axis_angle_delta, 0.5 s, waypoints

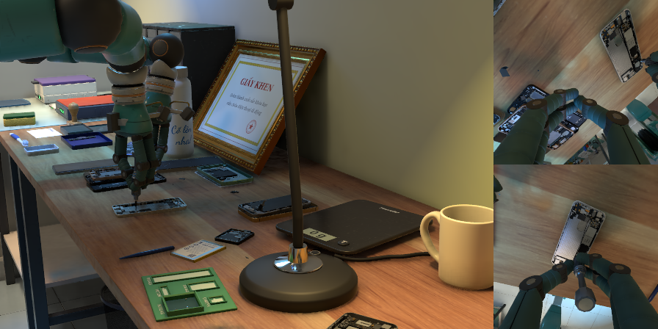R 516 -87 59, 0 0 -100, 33 -94 0, 3, tips 0 -9 145, 12 9 146, -12 13 145. L 580 46 55, -29 -12 -95, -70 -65 29, 0, tips 0 6 145, 12 -4 146, -12 -3 146. Base. Camera 172 -1256 391, 43 87 -25, 90 -45 -2

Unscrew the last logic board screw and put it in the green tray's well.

right position: -0.4 0.2 -0.2; rotation: -0.01 0.01 1.00 59.8; gripper: 0.0; thumb: 0.0 2.1 -1.1; index: 0.0 -1.0 -0.4; middle: 0.0 -2.2 -1.1
left position: 0.0 0.0 0.0; thumb: 0.0 -0.2 -0.1; index: 0.0 0.2 -0.1; middle: 0.0 0.2 0.0
base: 0.0 0.0 0.0
